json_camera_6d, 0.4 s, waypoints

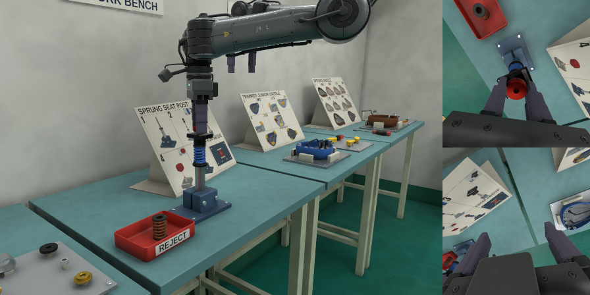R 79 -300 1259, 0 97 23, 79 -14 60, 94. L -56 -53 844, 0 97 23, -26 -22 94, 33. Base. Camera 376, 0 -97 -23
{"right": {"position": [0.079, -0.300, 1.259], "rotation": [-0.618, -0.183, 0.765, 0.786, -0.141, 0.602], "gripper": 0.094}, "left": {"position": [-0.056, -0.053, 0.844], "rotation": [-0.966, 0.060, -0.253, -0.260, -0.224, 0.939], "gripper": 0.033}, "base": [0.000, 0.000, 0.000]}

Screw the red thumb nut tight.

{"right": {"position": [0.079, -0.300, 1.258], "rotation": [-0.618, -0.183, 0.765, 0.786, -0.141, 0.602], "gripper": 0.094}, "left": {"position": [-0.057, -0.053, 0.843], "rotation": [-0.992, -0.028, 0.120, 0.123, -0.229, 0.966], "gripper": 0.043}, "base": [0.000, 0.000, 0.000]}
